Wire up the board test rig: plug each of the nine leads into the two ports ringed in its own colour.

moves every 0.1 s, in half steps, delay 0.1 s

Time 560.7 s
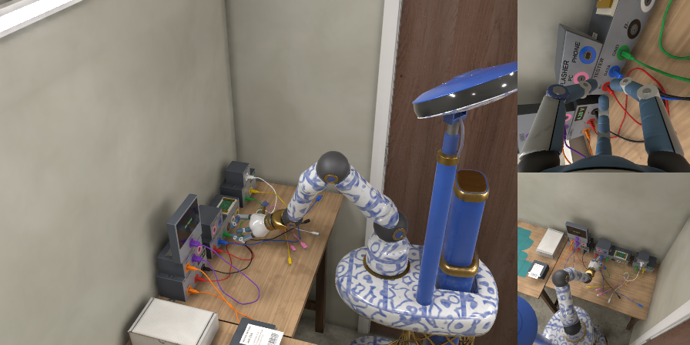C533 R469812642420549533539586466023t500481647i517510646m483510647e548715589

R541474537455540485500
R541478544457544484500
R542480547461546483500
R543482549463548482500
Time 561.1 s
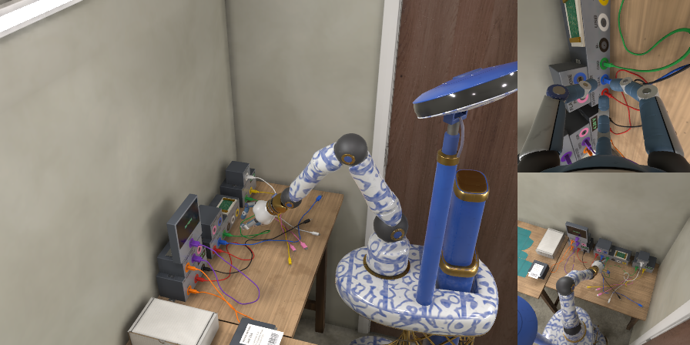C533 R479808650436568536530565431023t500481647i517510646m483510647e562705598

R540486548467548481500
R540488546469550481500
R539492544472552479500
R538494540477554480500
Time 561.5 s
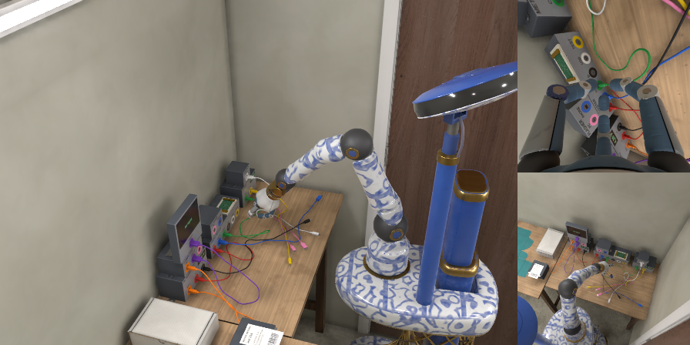C533 R488805660458583536508543410023t500481647i517510646m483510647e567703601

R537496538479556479500
R535498537483558480500
R537500537485558480500
R536502535490558480500
